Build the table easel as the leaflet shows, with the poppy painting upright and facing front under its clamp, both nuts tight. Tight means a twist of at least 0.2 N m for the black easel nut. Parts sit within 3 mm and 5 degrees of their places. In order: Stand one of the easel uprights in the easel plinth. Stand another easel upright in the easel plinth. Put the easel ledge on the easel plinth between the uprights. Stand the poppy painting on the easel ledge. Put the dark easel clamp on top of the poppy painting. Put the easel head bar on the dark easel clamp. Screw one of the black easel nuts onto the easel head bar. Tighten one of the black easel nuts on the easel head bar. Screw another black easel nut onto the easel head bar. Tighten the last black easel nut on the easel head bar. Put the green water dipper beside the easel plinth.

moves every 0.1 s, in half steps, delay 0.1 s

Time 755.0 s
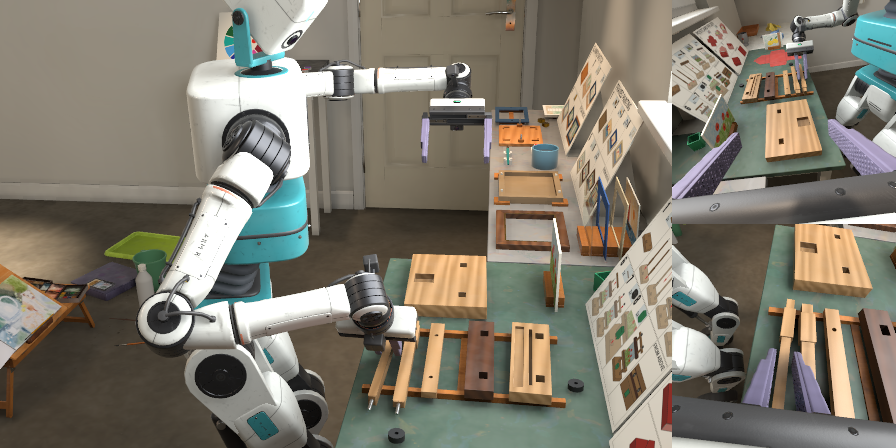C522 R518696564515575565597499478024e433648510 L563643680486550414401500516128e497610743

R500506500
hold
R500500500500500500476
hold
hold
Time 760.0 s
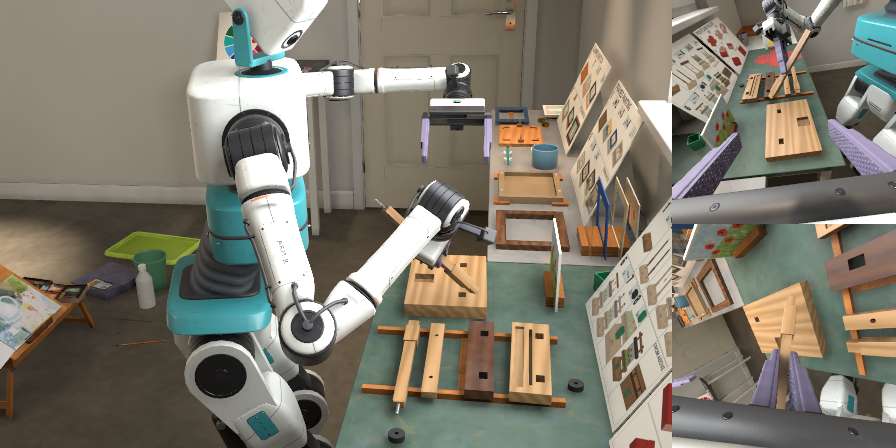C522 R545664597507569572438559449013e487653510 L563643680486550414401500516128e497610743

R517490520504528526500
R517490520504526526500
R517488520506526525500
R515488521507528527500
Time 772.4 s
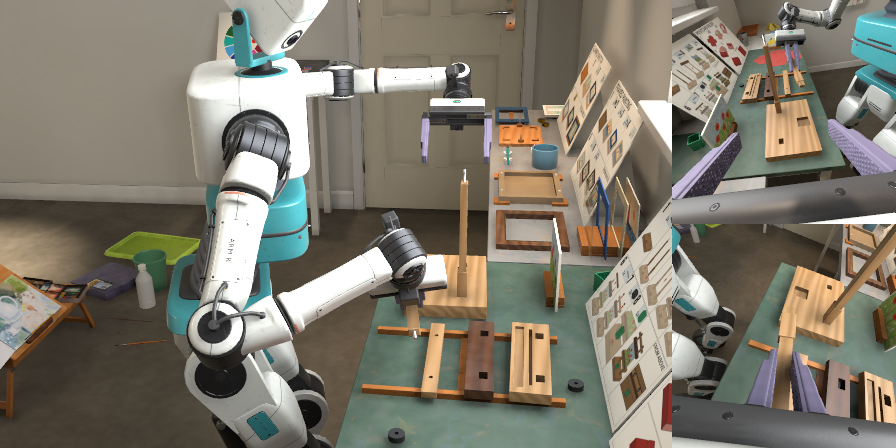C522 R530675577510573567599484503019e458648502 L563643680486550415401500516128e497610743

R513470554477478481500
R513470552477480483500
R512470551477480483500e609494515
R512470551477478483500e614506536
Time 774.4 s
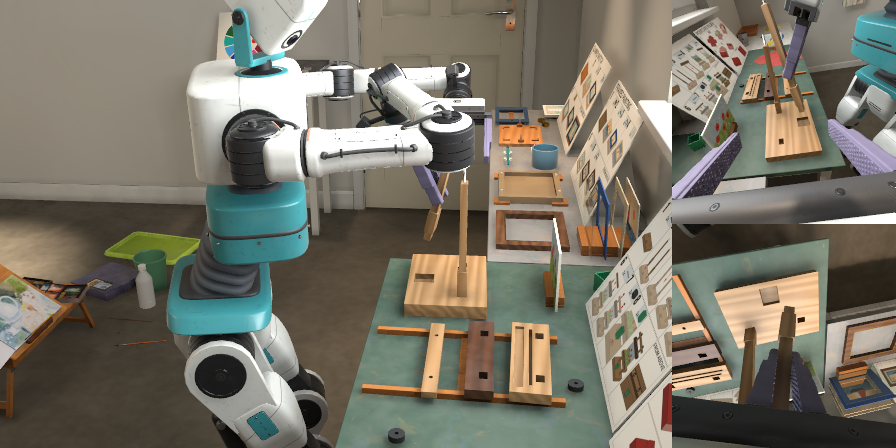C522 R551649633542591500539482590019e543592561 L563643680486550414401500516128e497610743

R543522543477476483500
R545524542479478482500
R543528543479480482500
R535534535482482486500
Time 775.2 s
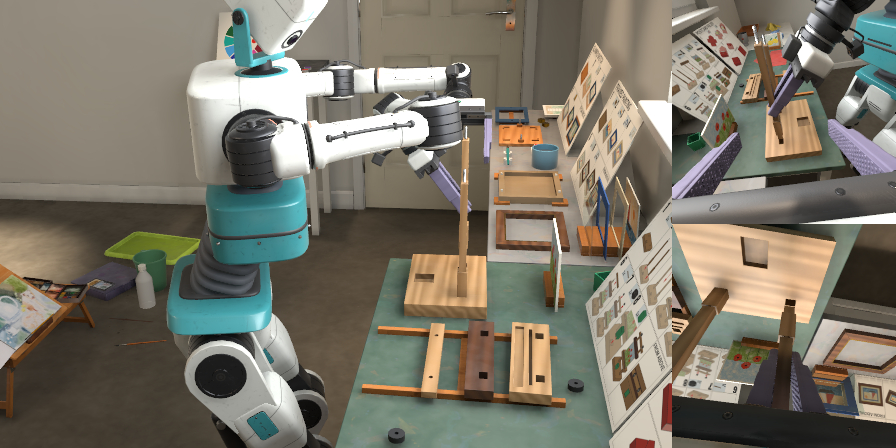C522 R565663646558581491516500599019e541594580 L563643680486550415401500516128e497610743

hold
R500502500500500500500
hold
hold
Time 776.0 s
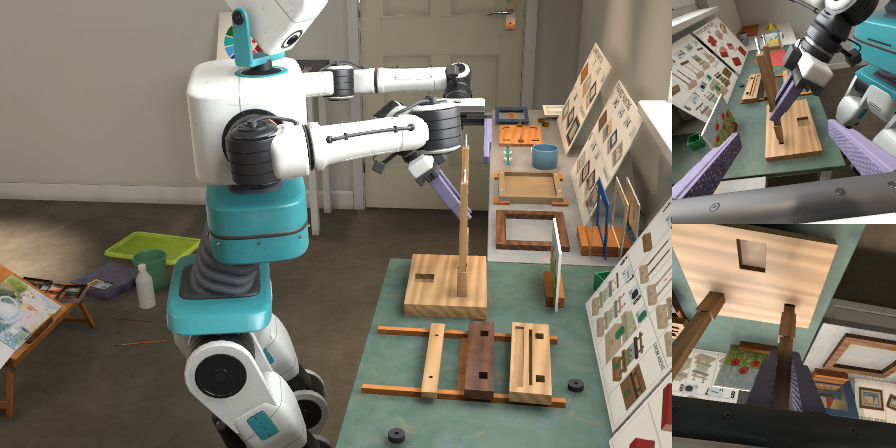C522 R565666646558581491516500599019e541596580 L563643680486550414401500516128e497610743

R500516502
R500516500
R500516500
R500518500
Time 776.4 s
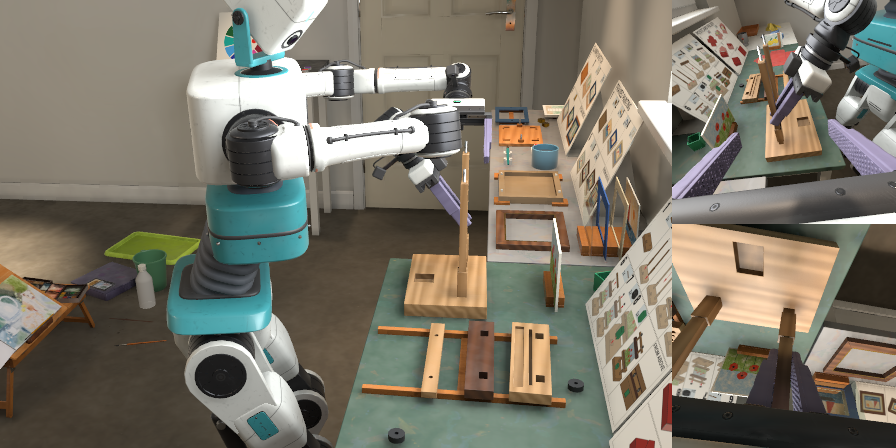C522 R565669646558581491516500599019e541598581 L563643680486550414401500516128e497610743

R500516500
R500514500
R500508500
hold
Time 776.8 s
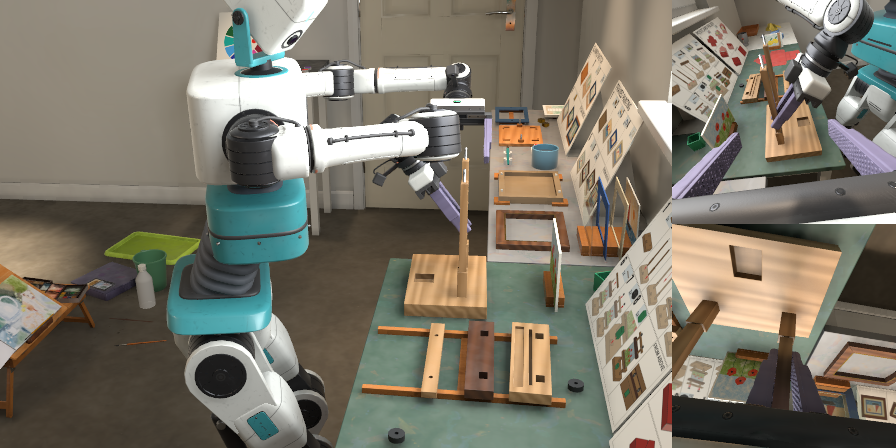C522 R565672646558581491516500599019e540599581 L563643680486550414401500516128e497610743

hold
R500504500500500500523
hold
hold
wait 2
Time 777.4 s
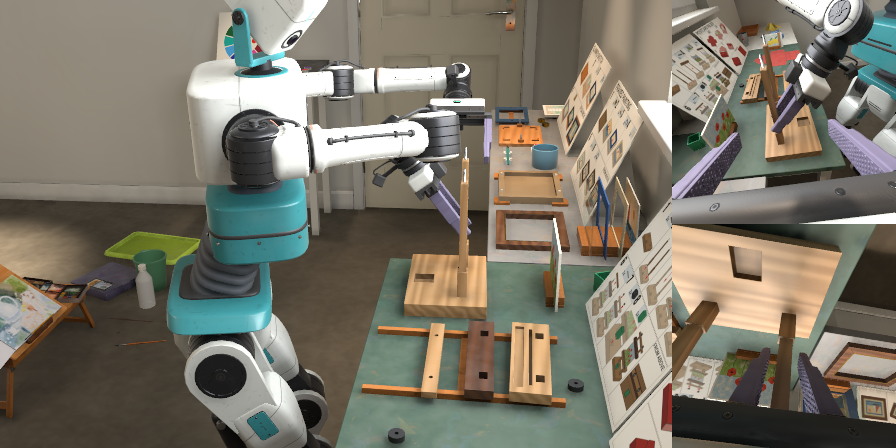C522 R565672646558581491516500599042e540599581 L563643680486550414401500516128e497610743

hold
R490494500
R472484503
R452476499502502501536
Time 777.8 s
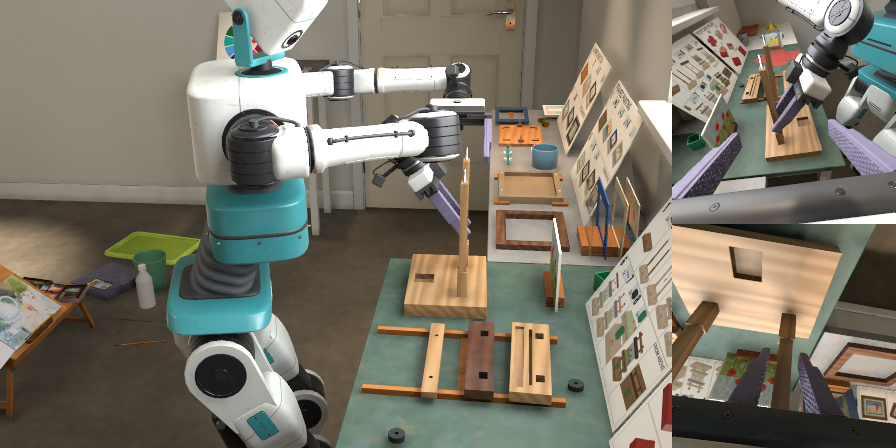C522 R564672646558581491516500599042e540598582 L563643680486550414401500516128e497610743

R436474489505506505500
R439482468510512508500
R457500442517518512500e514514433
R472512427522522515500e516526406
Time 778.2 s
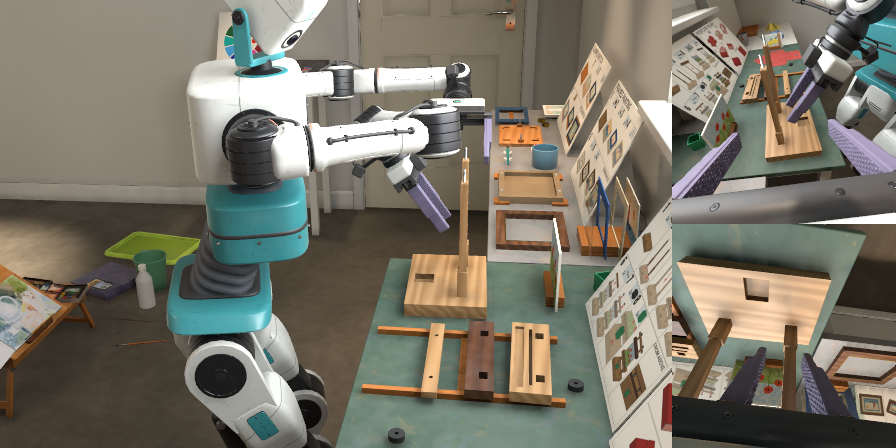C522 R551667642555584493522494597074e542598575 L563643680486550414401500516128e497610743

R477516421523524517500
R475516424523524517500
R475516424523524517500
R475514424523524517500
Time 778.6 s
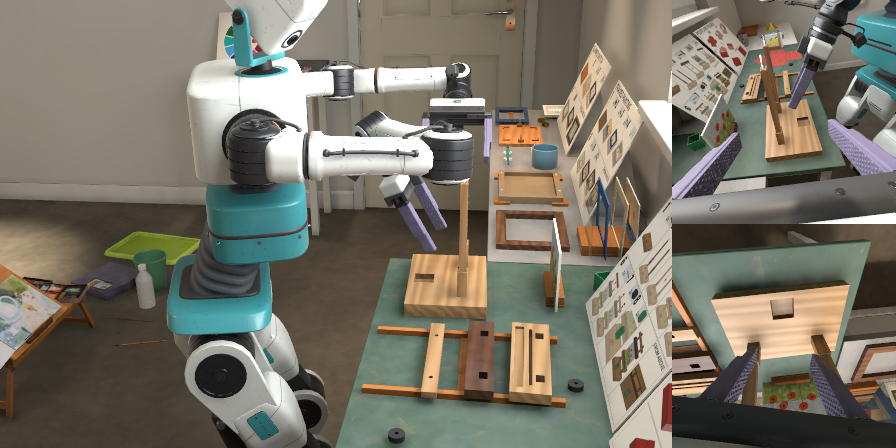C522 R546670625543590500540481590078e542604552 L563643680486550414401500516128e497610743

R476514426523524517500
R476512428523524517500
R478512427523524517500
R483514428521524518500
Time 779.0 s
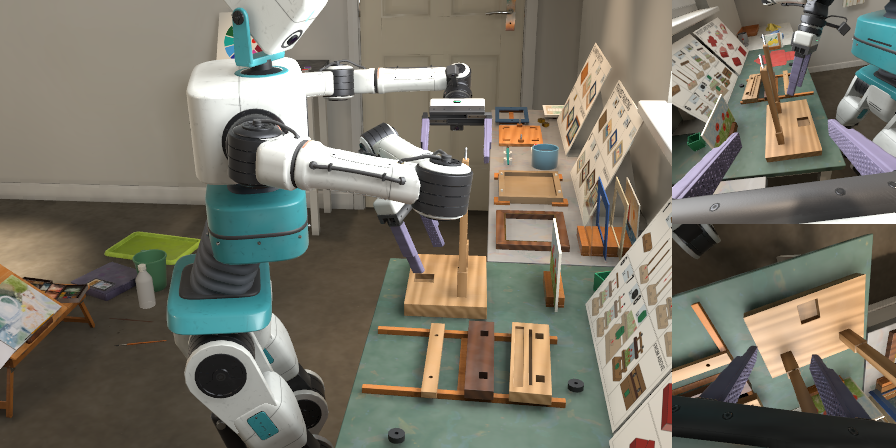C522 R540673609533594510558472576078e534608525 L563643680486550414401500516128e497610743

R489512431523522517500
R498512431523522517500
R504512431523524517500
R511512434523524517500
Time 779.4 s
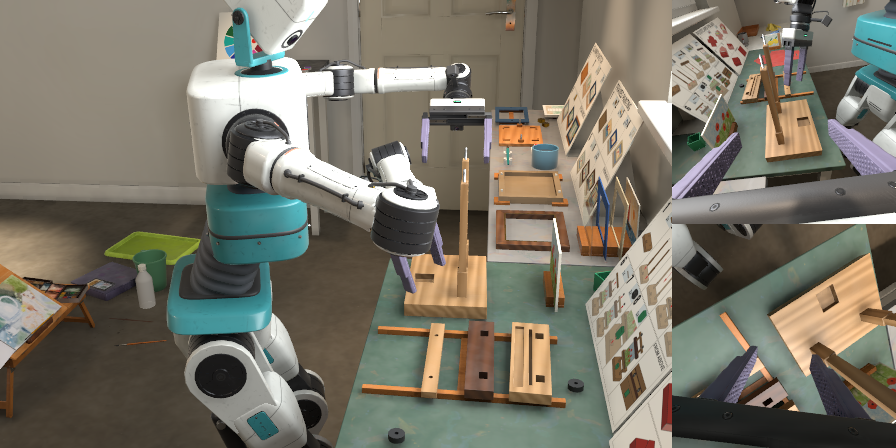C522 R539676593523595522574468559078e514608501 L563643680486550414401500516128e497610743

R519512436523522517500
R526510438522522515500
R533510441522524515500
R540510443523524517500
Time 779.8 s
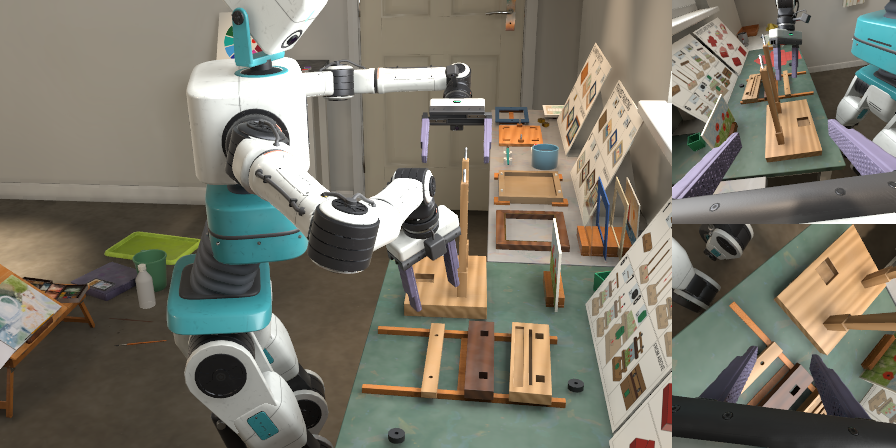C522 R543678579517592535586469540078e495605490 L563643680486550414401500516128e497610743

R548510445523524517500
R553508446522524515500
R553508446524524515500
R553508448524524515500
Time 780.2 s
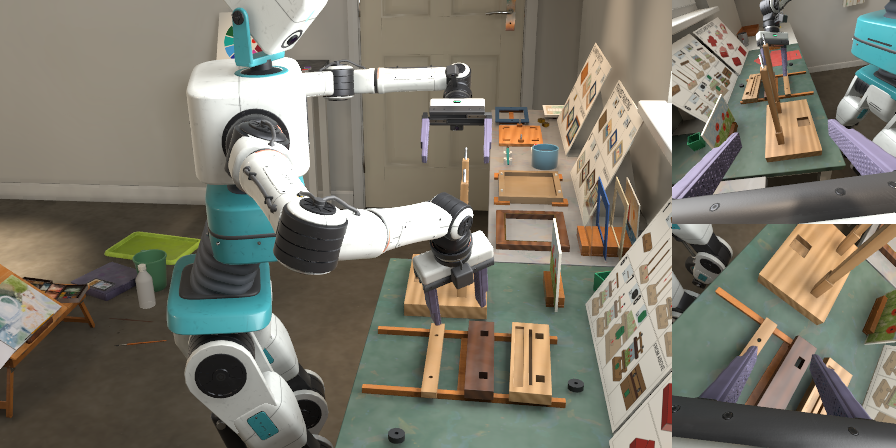C522 R553680567513587548595476518078e489604487 L563643680486550414401500516128e497610743

R555508447522522515500
R558508449522522515500
R558508449522524515500
R556508449522524515500
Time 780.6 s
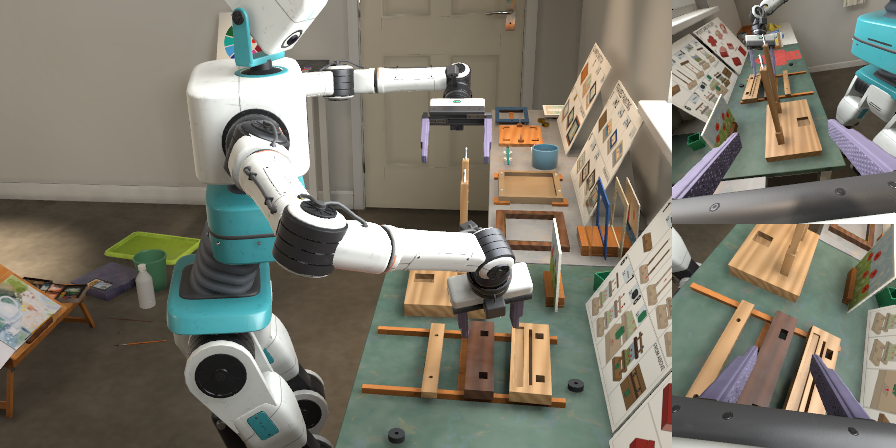C522 R566682556513578561599486498078e491606488 L563643680486550414401500516128e497610743

R553506448522522515500
R547506456519518512500
R536506469513514509500
R520504481505510505500
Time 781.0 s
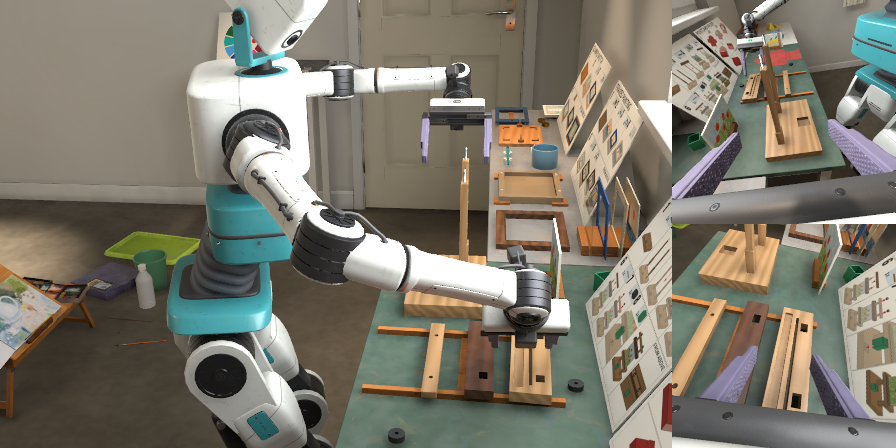C522 R577683545515569571598498482078e497610491 L563643680486550415401500516128e497610743

R508500492502504501500
hold
hold
hold
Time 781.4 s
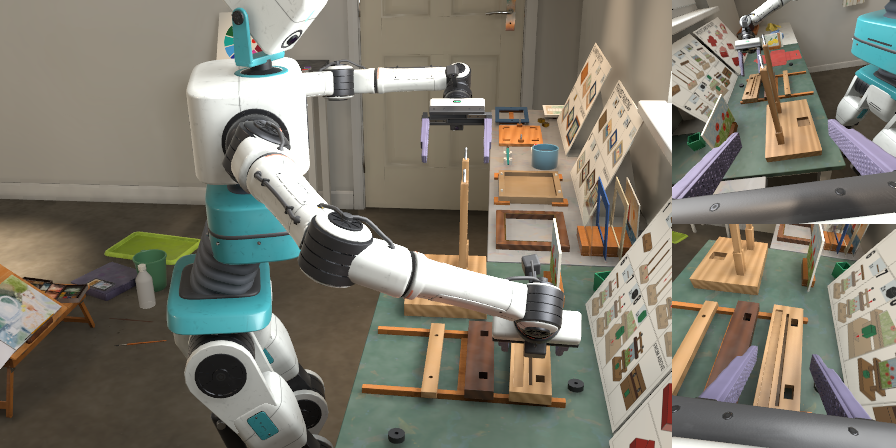C522 R578683544515568572598500479078e498611492 L563643680486550414401500516128e497610743

R500518498e507498502
R500536500
R500546500
R498550500498502500500
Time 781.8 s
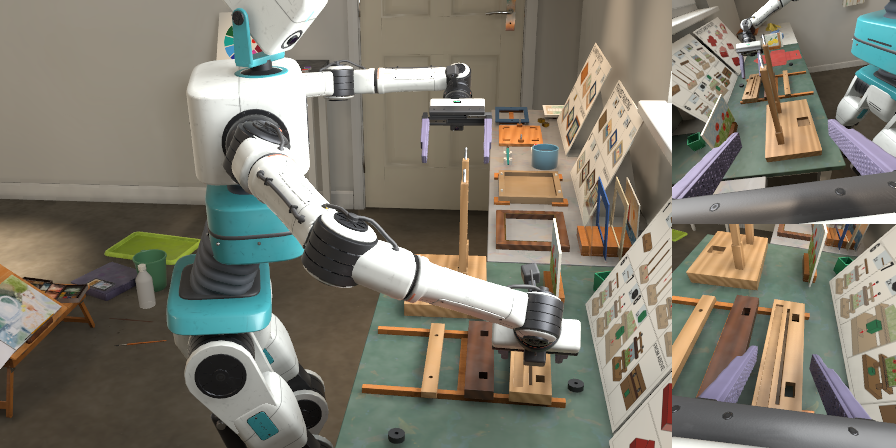C522 R578690544515568572598500479078e500612493 L563643680486550414401500516128e497610743

R500544500
R500534500
R500520500
hold
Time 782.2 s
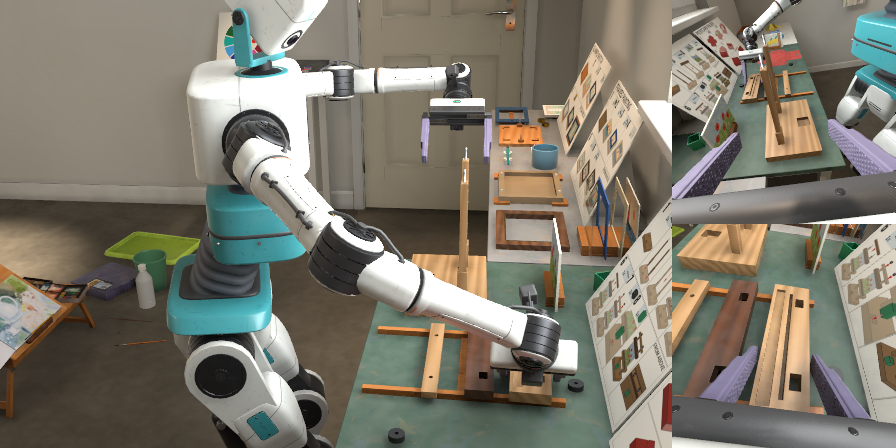C522 R578697544516568571598500478078e501615494 L563643680486550414401500516128e497610743

hold
R500498500500500500460
R500500500500500500460
R502500500500500500460
hold
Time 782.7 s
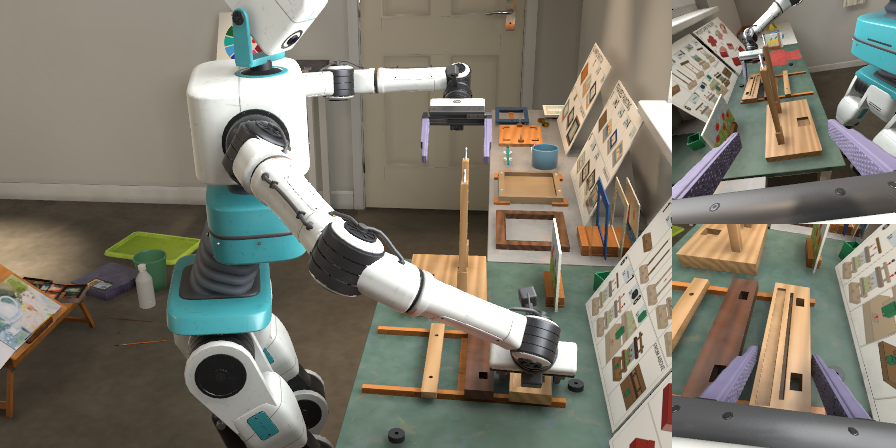C522 R578697544516569571598500478077e501615494 L563643680486550414401500516128e497610743

R500500500500500500460
R500500500500500500490
R500496500500500500490
R500482500500500500490
R500464500
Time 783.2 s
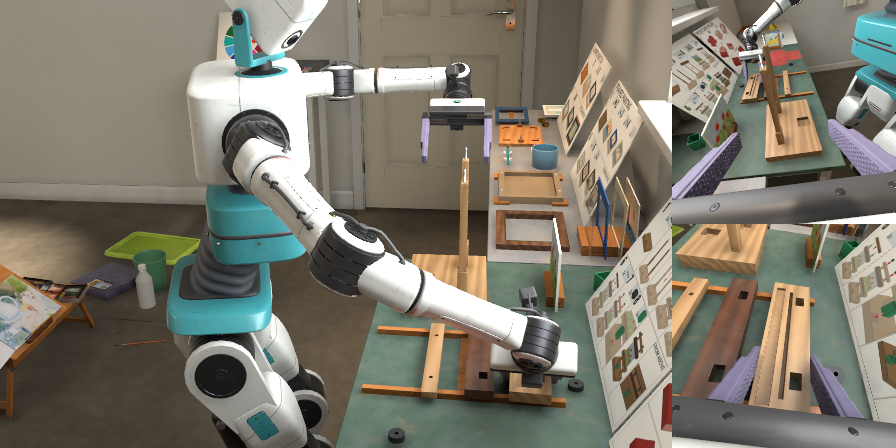C522 R578697544516569571598500478068e501615494 L563643680486550414401500516128e497610743

R500448500
R500442500
R500448500
R500460500
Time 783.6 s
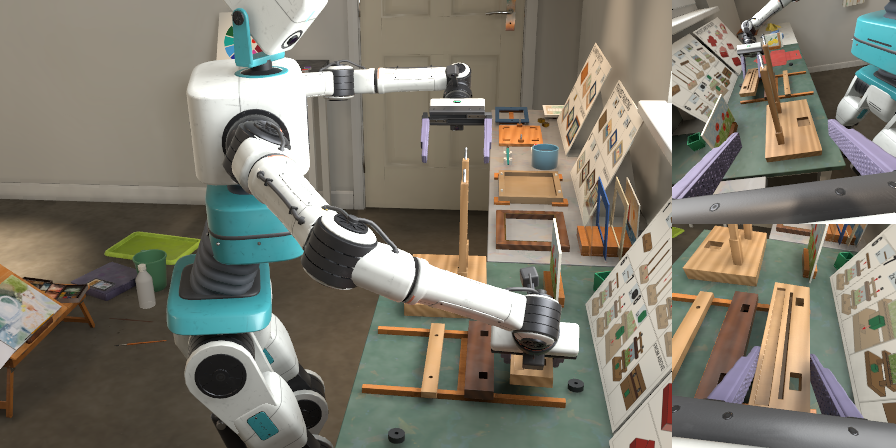C522 R578686544516569571598500478068e498610492 L563643680486550414401500516128e497610743

R500478500
hold
hold
hold
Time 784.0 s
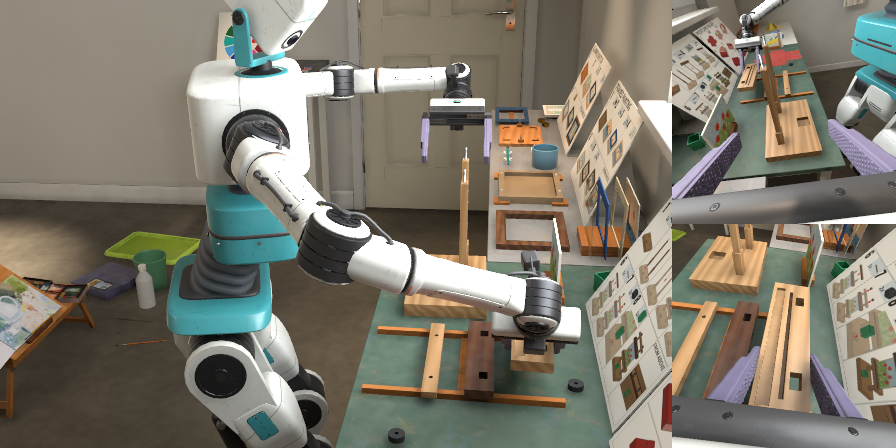C522 R578682544516569571598500478068e497609491 L563643680486550414401500516128e497610743

R497484515
R495466530
R495446547500498500500
R493432557
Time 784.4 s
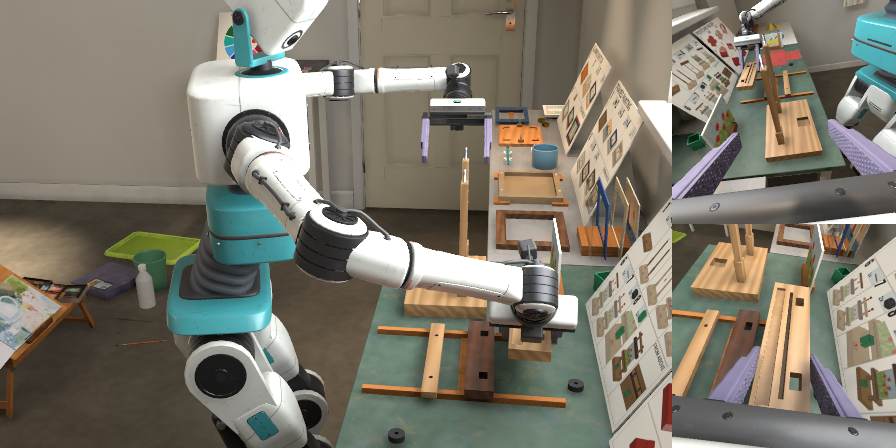C522 R578676550516569571598500478068e496607490 L563643680486550414401500516128e497610743

R491424566502498500500
R492420568
R492422568502498500500
R492422570502496500500
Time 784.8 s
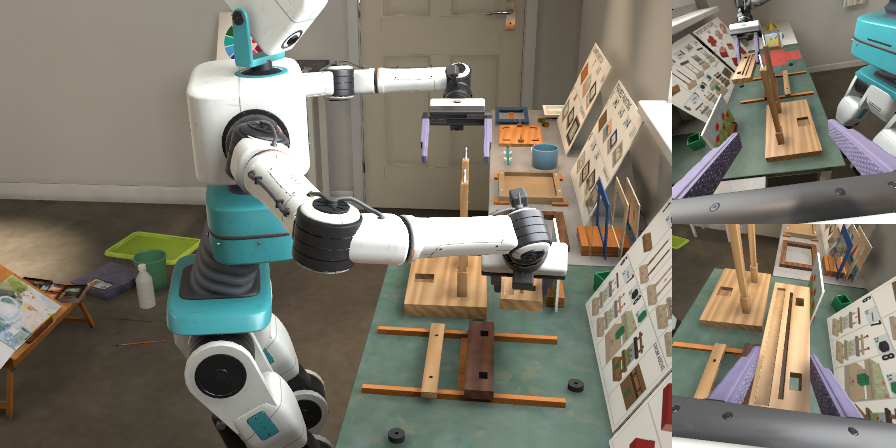C522 R576659564515569571598499479068e496604490 L563643680486550414401500516128e497610743

R490422570e520482507
R492420568
R492420568
R492422568502498501500
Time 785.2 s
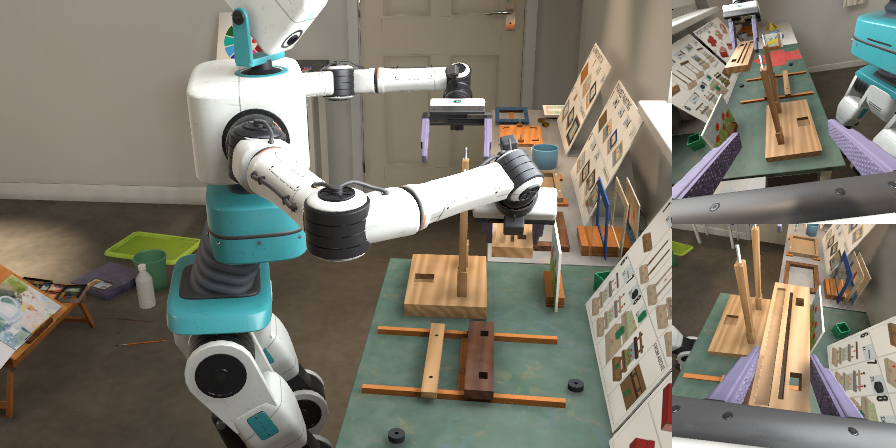C522 R574642579515569571598499480068e500600492 L563643680486550414401500516128e497610743

R490424570
R490422570502498500500
R490422568
R490424570502498500500e540470529
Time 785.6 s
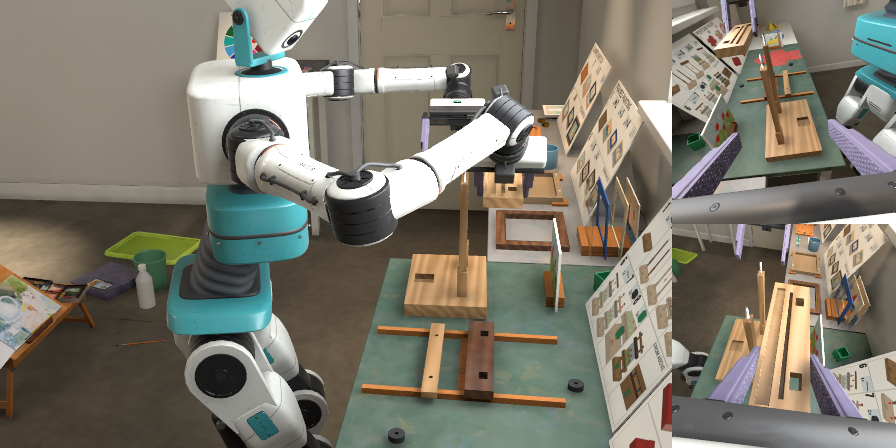C522 R572625594513569571598500482068e509596497 L563643680486550414401500516128e497610743

R477438576502496500500e536470528
R464454581e531474527
R450476580
R442500574502498500500
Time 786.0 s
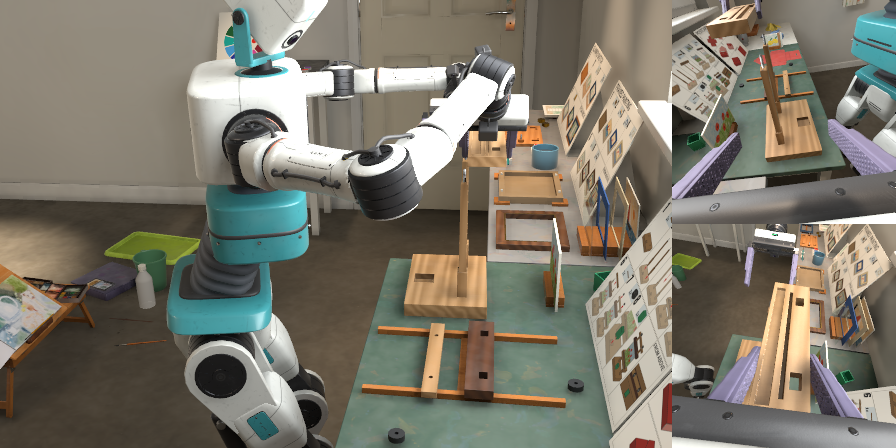C522 R565615612512569571599500483068e517590503 L563643680486550414401500516128e497610743

R448520558
R461530542
R477540524
R490546509
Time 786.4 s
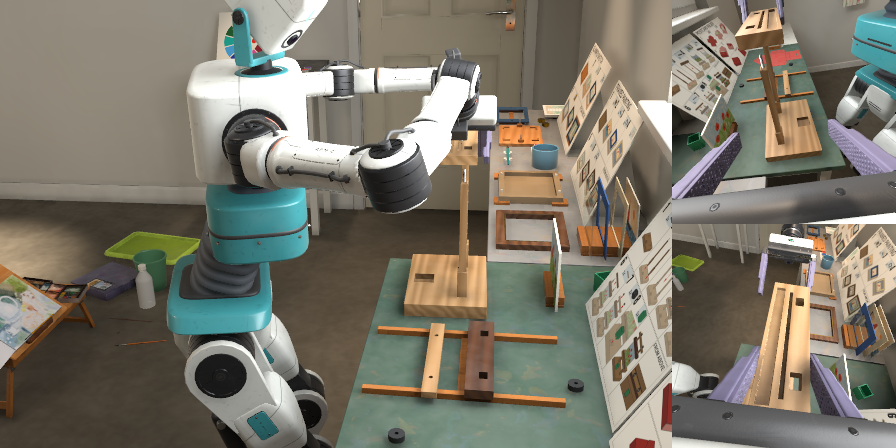C522 R556621622512569572599500484068e519591506 L563643680486550414401500516128e497610743

R498544500
R500536500
R500520500
hold
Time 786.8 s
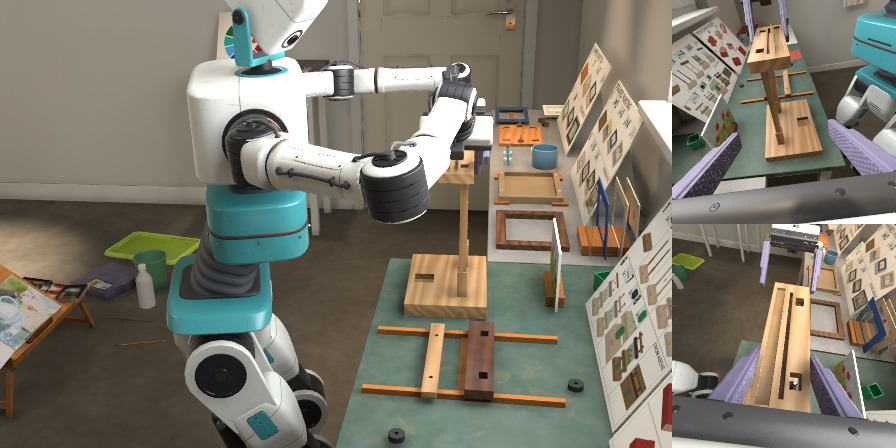C522 R556629622512568572599500484068e519594505 L563643680486550414401500516128e497610743

hold
hold
R502504500
R502508500
R500512498
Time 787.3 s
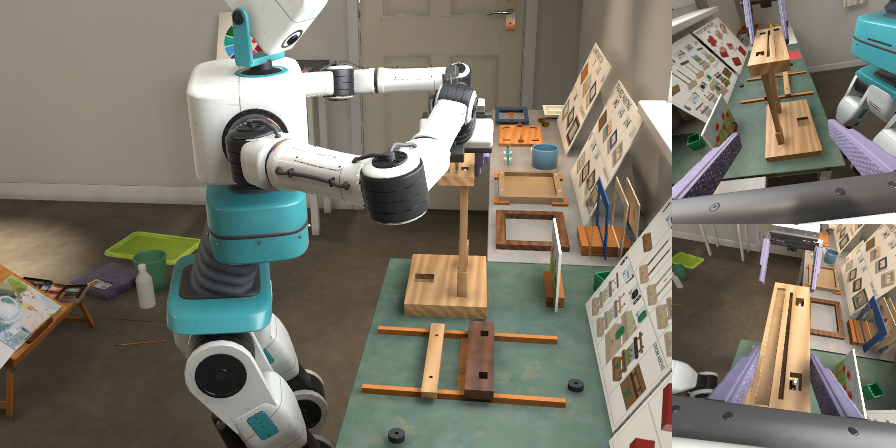C522 R556630622512568572599500484068e519595505 L563643680486550414401500516128e497610743

R500514498
R500514500
R500512500
hold
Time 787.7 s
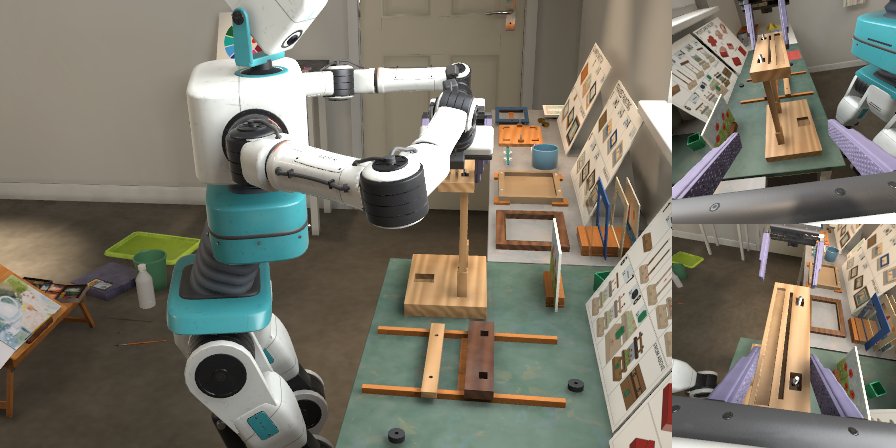C522 R556633622512568572599500484068e518596505 L563643680486550414401500516128e497610743

hold
hold
R500518502
R500538502e497506497
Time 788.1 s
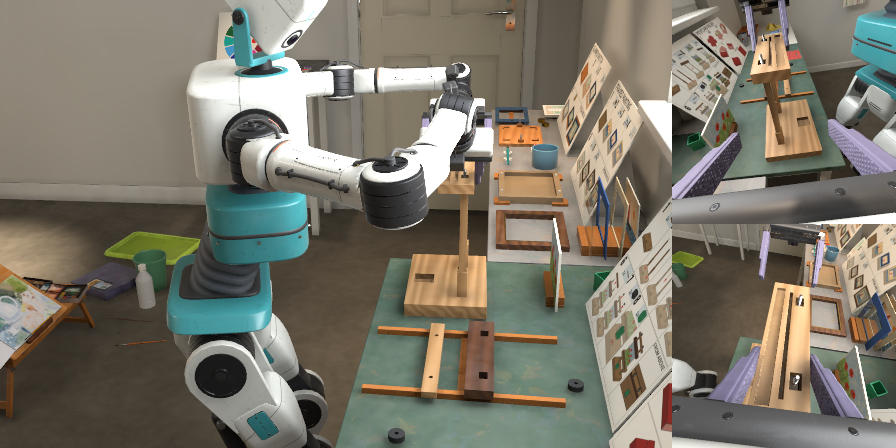C522 R556635622512569572599500484068e518597505 L563643680486550414401500516128e497610743

R498554500
R500562498
R498568499
R500568500
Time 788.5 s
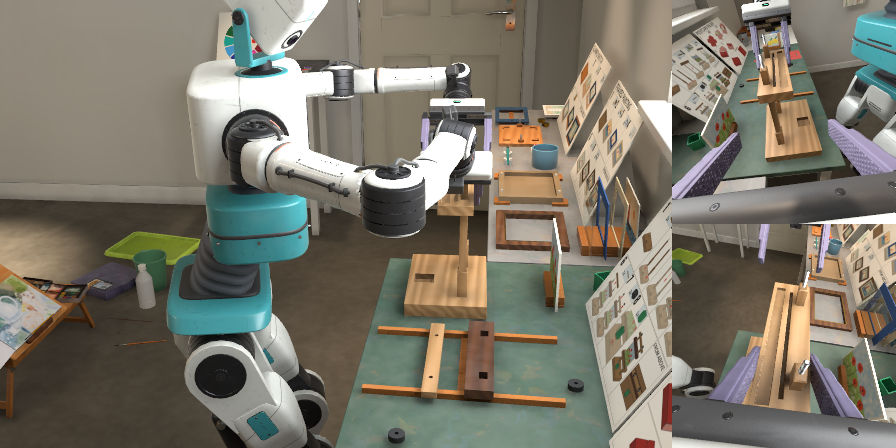C522 R556649622512568572599500484068e518601504 L563643680486550414401500516128e497610743

R500566500
R500566500
R500566500
R500566500
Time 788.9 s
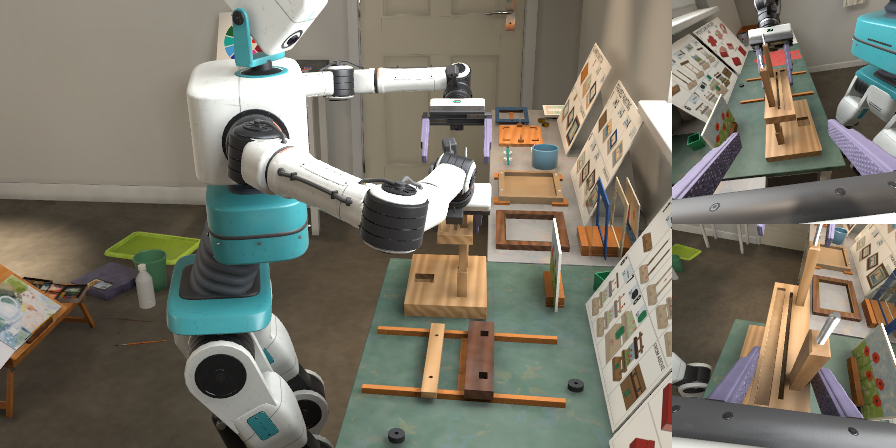C522 R556663622512568572599500484068e518607505 L563643680486550414401500516128e497610743

R500562498
R500558498e501518504
R500542500
R500526500
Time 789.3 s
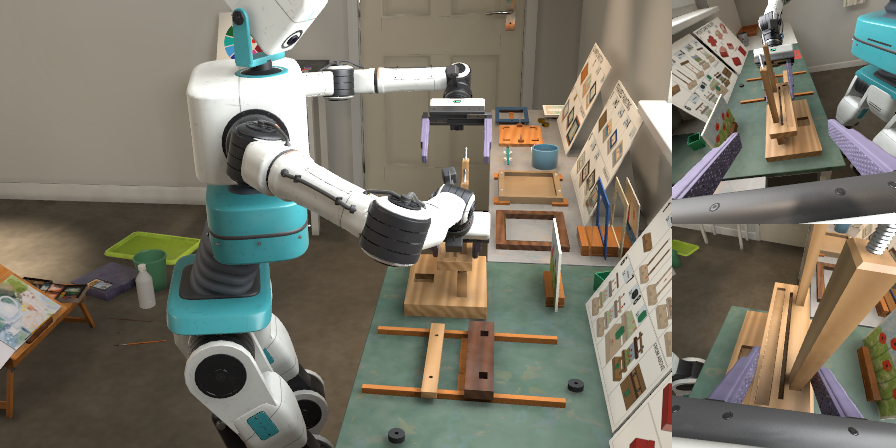C522 R556676622512568572599500484068e519611506 L563643680486550414401500516128e497610743

R500518500
R500514500
hold
hold
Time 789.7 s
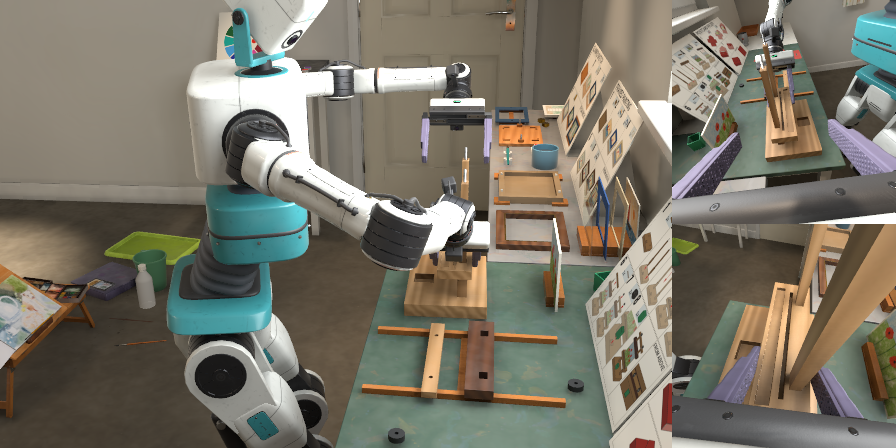C522 R556679622512568572599500484068e519613507 L563643680486550414401500516128e497610743

hold
R500502500500500500516
hold
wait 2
R499498496
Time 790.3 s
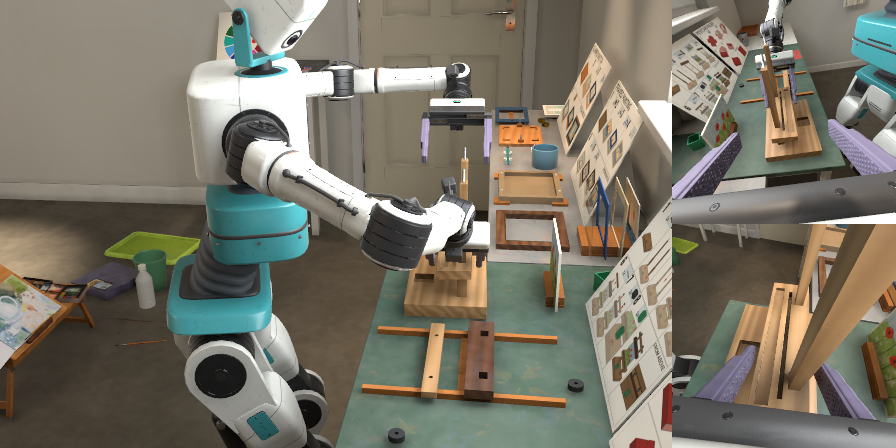C522 R556679622512568572599500484084e519613507 L563643680486550414401500516128e497610743

R496488483
R493474463
R492460442
R495450427500500500460
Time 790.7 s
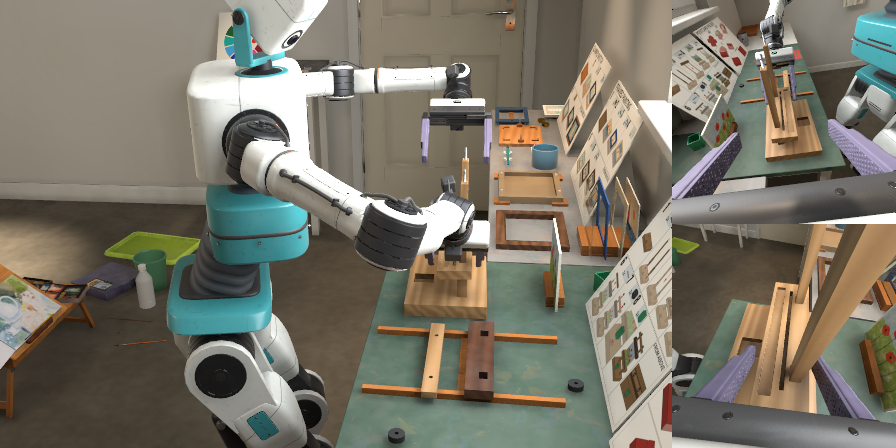C522 R555675616512568572599500484084e513610501 L563643680486550414401500516128e497610743

R520448429496500501460
R549452441490500502460
R576460459486500503500
R595468475486500503500e549480533
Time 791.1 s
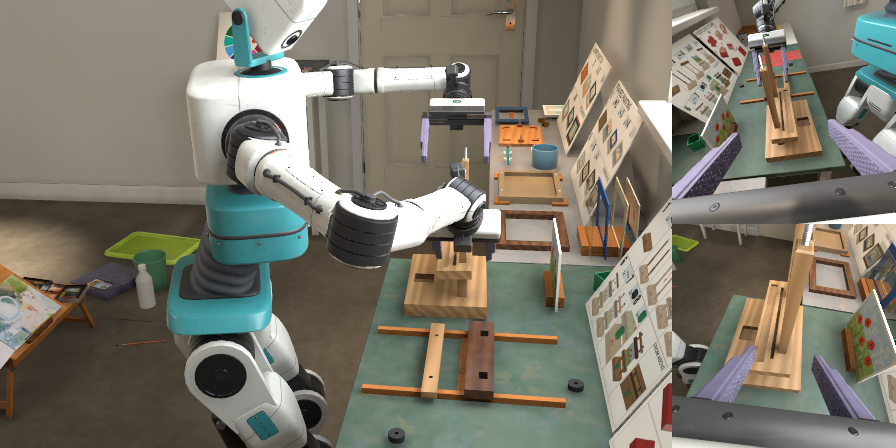C522 R562664602512572569599500483078e509605497 L563643680486550414401500516128e497610743

R602474488484500502461
R600478498482500500500
R597482520480502501500
R594488539480502503500
